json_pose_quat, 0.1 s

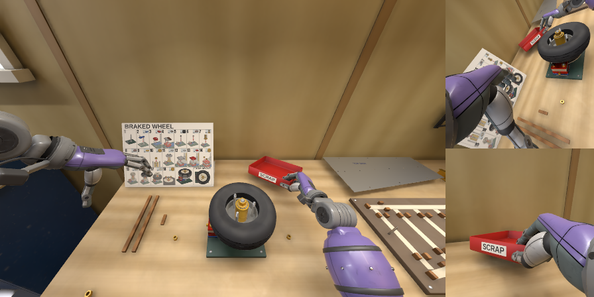R 581 -251 910, 56 43 -71, 82 -44 37, 0, tips 18 41 123, 21 57 126, 7 48 124, -10 43 55. L 423 265 1067, 0 0 -100, -71 71 0, 96, tips 15 26 115, 22 -118 116, 4 -119 117, -12 -120 113. Base. Head 0 34. Camera 158 0 1373, 83 0 -56, 0 -100 0
{"right": {"position": [0.581, -0.251, 0.910], "rotation": [0.019, -0.760, -0.528, -0.379], "gripper": 0.000, "thumb": [0.018, 0.041, 0.123], "index": [0.021, 0.057, 0.126], "middle": [0.007, 0.048, 0.124], "ring": [-0.010, 0.043, 0.055]}, "left": {"position": [0.423, 0.265, 1.067], "rotation": [0.001, 0.382, -0.924, 0.001], "gripper": 0.096, "thumb": [0.015, 0.026, 0.115], "index": [0.022, -0.118, 0.116], "middle": [0.004, -0.119, 0.117], "ring": [-0.012, -0.120, 0.113]}, "base": [0.000, 0.000, 0.000], "head": [-0.002, 0.599]}

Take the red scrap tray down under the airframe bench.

{"right": {"position": [0.579, -0.252, 0.917], "rotation": [0.017, -0.759, -0.528, -0.381], "thumb": [0.016, 0.072, 0.106], "index": [0.019, 0.035, 0.115], "middle": [0.005, 0.038, 0.118], "ring": [-0.010, 0.044, 0.055]}, "left": {"thumb": [0.014, 0.027, 0.115], "index": [0.022, -0.118, 0.115]}}
